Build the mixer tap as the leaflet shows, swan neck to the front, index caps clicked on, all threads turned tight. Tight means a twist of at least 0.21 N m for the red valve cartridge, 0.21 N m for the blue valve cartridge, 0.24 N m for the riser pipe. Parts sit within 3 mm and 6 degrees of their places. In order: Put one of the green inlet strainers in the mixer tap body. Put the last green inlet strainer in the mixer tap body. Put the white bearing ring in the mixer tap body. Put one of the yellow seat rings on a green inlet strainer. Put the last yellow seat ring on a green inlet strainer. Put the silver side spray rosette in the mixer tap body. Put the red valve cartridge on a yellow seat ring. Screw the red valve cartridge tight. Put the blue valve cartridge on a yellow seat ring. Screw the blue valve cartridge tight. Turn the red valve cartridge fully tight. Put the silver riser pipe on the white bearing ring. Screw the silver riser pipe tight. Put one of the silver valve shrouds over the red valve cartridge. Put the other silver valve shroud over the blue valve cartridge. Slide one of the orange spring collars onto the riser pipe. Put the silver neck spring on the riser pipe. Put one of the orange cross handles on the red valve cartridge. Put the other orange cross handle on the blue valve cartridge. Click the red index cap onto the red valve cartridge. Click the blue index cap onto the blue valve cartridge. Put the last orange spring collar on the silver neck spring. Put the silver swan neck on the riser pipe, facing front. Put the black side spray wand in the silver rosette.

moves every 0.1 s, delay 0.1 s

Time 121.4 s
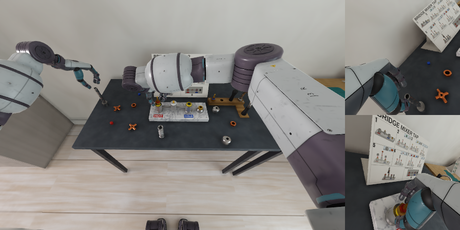C551 R478628380501600500568500574044t521526653i533590654m509590654e566548335 L380610395500600499464499407034t521469653i534415655m509415654e353584264 E501552

R501500500500448501500
R500499500500448501500e549483490
R501500499499448501500
R501499500499448502500e545487487
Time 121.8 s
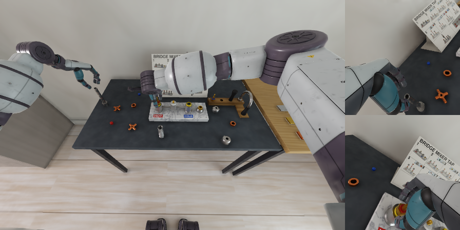C551 R478629380502600500508500600045t521525653i533590654m509591654e584540334 L380610395500600499464499407034t521469653i534415655m509415654e353584264 E501552

R502500500499452502500
R501499500499458502500e524482491
R501500500499463502500e510475495
R500499501499469502500
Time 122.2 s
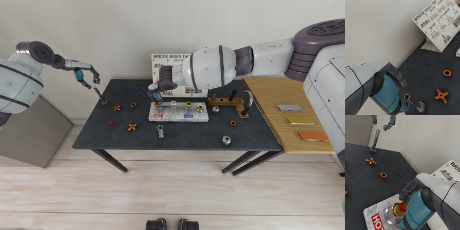C551 R478629379502600500437501578045t521525653i533590654m509591654e597534330 L380610395500600499464499407034t521469653i534415655m509415654e353584264 E501552

R500500501499474502500
R501499502499477502500
R501500501499478501500
R500500501499478501500
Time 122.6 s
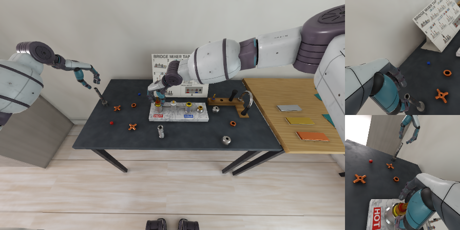C551 R479629379501600500413500549045t521525653i533590654m509591654e598527329 L380610395500600499464499407034t521469653i534415655m509415654e353584264 E501552

R499500501499477501500e510540498
R500500500499476501500e510555497
R501501500499475500500e505557496
R500500501500473500500e495556497
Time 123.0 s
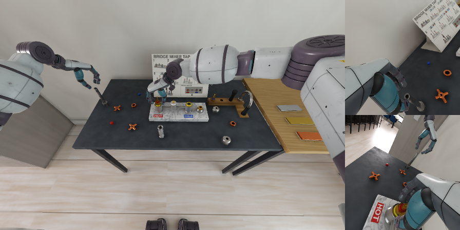C551 R478628379500600500402500521045t521525653i533590654m509591654e601541329 L380610395500600499464499407034t521469653i534415655m509415654e353584264 E501552

R499501500499466500500e482560498
R500501500499460500500e469553501
R500502500499454499500
R500501501499450499500
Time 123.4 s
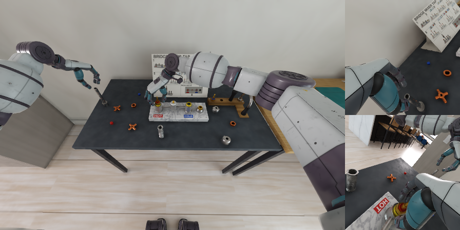C551 R478628380499600501406499465045t521525653i533590654m509591654e595564328 L380610395500600499464499407034t521469653i534415655m509415654e353584264 E501552

R499500500499448499500
R499500500499448498500t500502500i500499500m500499500e436484515
R499499500500448498500i501500500m500500501
R499498501500451498500t500508499i500497500m500497500e442481508
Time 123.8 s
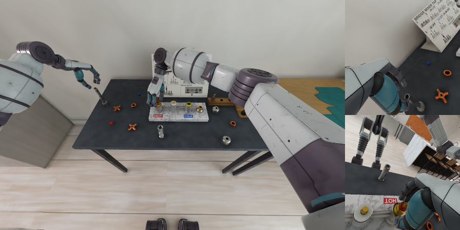C551 R478629379498600500456499410044t522526653i533590654m509590654e572565332 L380610395500600499464499407034t521469653i534415655m509415654e353584264 E501552

R499499500500467497500t500502500i500498500m500498500
R500498501t500504499m500498499
Rt500498500m500499500
R501500500500500499500t500499500i500499500m500499500
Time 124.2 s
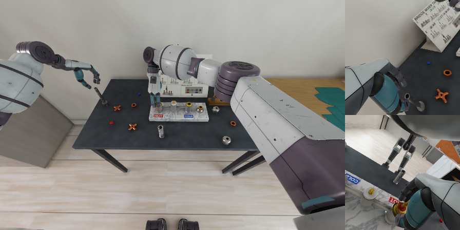C551 R478628380499600500493500400037t522531653i533588654m509588654e557560334 L380610395500600499464499407034t521469653i534415655m509415654e353584264 E501552

Rt500502500i500496500m500496500
Ri500496500m500495500
Rt500503500i500496500
Rt500503500i500496500m500496500
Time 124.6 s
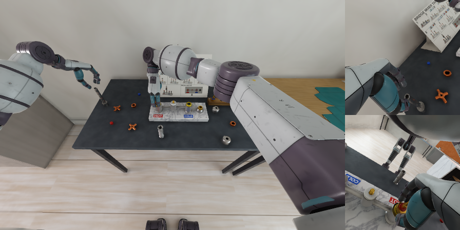C551 R478628380500600500493500400032t522532653i533585654m509584654e556560334 L380610395500600499464499407034t521469653i534415655m509415654e353584264 E501552

Ri500496500m500495500
Rt500503500i500496500
Rt500498500i500496500m500496500
Rt500499500i501500500m501500500
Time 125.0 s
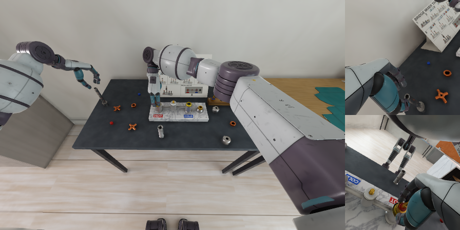C551 R478628380500600500493500400027t521534653i533581655m509580654e556560334 L380610395500600499464499407034t521469653i534415655m509415654e353584264 E501552

Rt501509498i499496499m500496498
Rt502522494i498490497m499491496
Rt503530490i498485495m499486494
hold
Rt503528491i498485495m499486495
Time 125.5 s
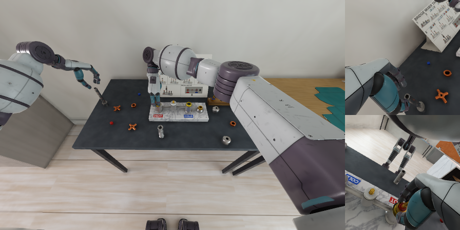C551 R478628379500600500493500400021t521537652i534579654m509578654e556560334 L380610395500600499464499407034t521469653i534415655m509415654e353584264 E501552

hold
hold
Ri498485495
R501500500500502500500
R501500500501519500500
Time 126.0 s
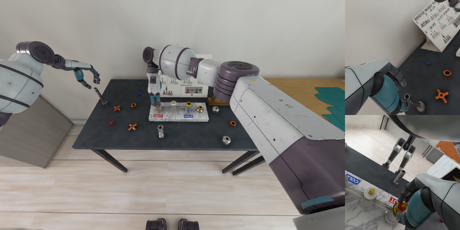C551 R478628380500600500493500400021t521537652i533579654m508577654e556560334 L380610395500600499464499407034t521469653i534415655m509415654e353584264 E501552

R501501500501539500500e542508497
R501501500500550500500
R501501500500552501500e560510490
R501501500500552501500
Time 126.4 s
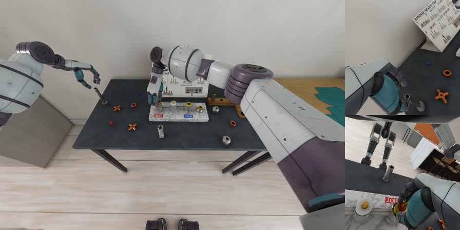C551 R478628380501600501458501409021t522537652i534579654m508576654e570563333 L380610395500600499464499407034t521469653i534415655m509415654e353584264 E501552

R500501499500552501500e561502485
R500501499501548502500e553493486
R500501500501543502500e544483489
R500501500501539502500 Le498497499
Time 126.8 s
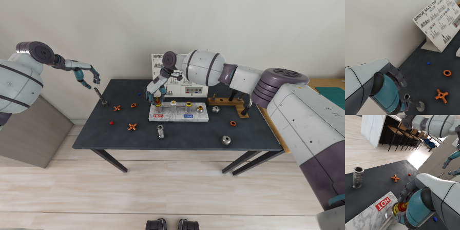C551 R478628380502600500407502463021t522536652i534578654m508576654e593562329 L380610395500600499464499407034t521469653i534415655m509415654e353584264 E501552

R499501500501534502500
R499500500501530501500
R499500500500528501500e510477499
R499501500500528501500e505473501
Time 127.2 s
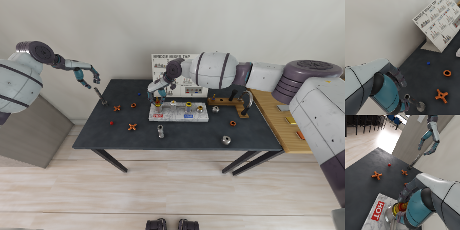C551 R478628380501600500402501521020t522536653i534578654m508576654e603554327 L380610395500600499464499407034t521469653i534415655m509415654e352583264 E501552

R499501500501528500500
R499501500501528500500
R499501501501528500500t501529490m500490495
R499501501501532500500
